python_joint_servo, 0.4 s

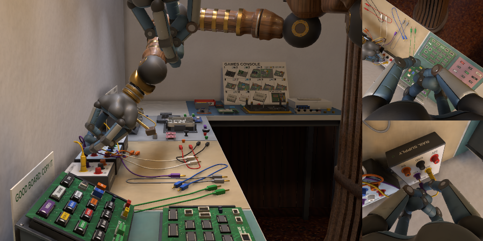R joints 23 98 -113 109 43 -56 81, 766 52 101, 63 21 -74, 65 38 66, 0, tips 0 20 149, 13 2 175, 0 -24 108, -13 -1 176. L joints 73 102 -74 105 128 -101 26, 540 366 363, -22 -30 -93, -96 26 14, 0, tips 0 -19 150, 20 0 179, 0 24 108, -20 0 179. Torso joints 306. Base. Camera 581 1174 383, -6 -98 -18, -100 6 0
right.servo_j([0.408, 1.712, -1.964, 1.910, 0.753, -0.986, 1.415])
right.gripper.move(0.000)
right.move_thumb(0.000, 0.020, 0.149)
right.move_index(0.013, 0.002, 0.175)
right.move_middle(0.000, -0.024, 0.108)
right.move_ring(-0.013, -0.001, 0.176)
left.servo_j([1.279, 1.772, -1.296, 1.835, 2.228, -1.767, 0.454])
left.gripper.move(0.000)
left.move_thumb(0.000, -0.019, 0.150)
left.move_index(0.020, 0.000, 0.179)
left.move_middle(0.000, 0.024, 0.108)
left.move_ring(-0.020, 0.000, 0.179)
torso.move(0.306)
base.move(0.000, 0.000, 0.000)

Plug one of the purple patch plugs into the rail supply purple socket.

right.servo_j([0.403, 1.713, -1.975, 1.906, 0.747, -0.979, 1.424])
right.move_thumb(0.000, 0.026, 0.142)
right.move_index(0.000, 0.001, 0.167)
right.move_middle(0.000, -0.026, 0.114)
right.move_ring(0.001, 0.001, 0.167)
left.servo_j([1.278, 1.773, -1.296, 1.833, 2.229, -1.768, 0.454])
left.move_thumb(0.000, -0.026, 0.141)
left.move_middle(0.000, 0.026, 0.114)
torso.move(0.305)
